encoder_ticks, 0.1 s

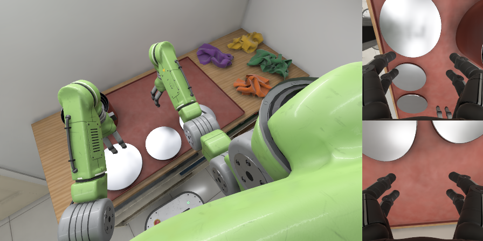R joints 4 9 44 60 122 145 30, 561 -228 123, 0 0 -100, 3 100 0, 95, tips 18 -56 147, 18 55 147, -18 55 147, -18 -56 147. L joints -20 -17 75 60 107 163 -48, 457 58 174, 0 0 -100, 100 8 0, 96, tips 18 56 147, 18 -56 147, -18 -56 147, -18 56 147. Torso joints 799. Base. Head -30 60. Camera 92 -34 778, 43 -25 -87, -50 -87 0
2089,2149,2543,2726,3434,3703,2392,95,18,-56,147,18,55,147,-18,55,147,-18,-56,147,1816,1854,2903,2727,3263,3900,1499,96,18,56,147,18,-56,147,-18,-56,147,-18,56,147,799,0,0,2048,1707,2731

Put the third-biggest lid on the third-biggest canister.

2089,2088,2580,2748,3438,3699,2293,96,18,-56,147,18,56,147,-18,56,147,-18,-56,147,1787,1844,2868,2771,3265,3897,1542,97,18,57,147,18,-56,147,-18,-56,147,-18,56,147,799,0,0,2048,1707,2731
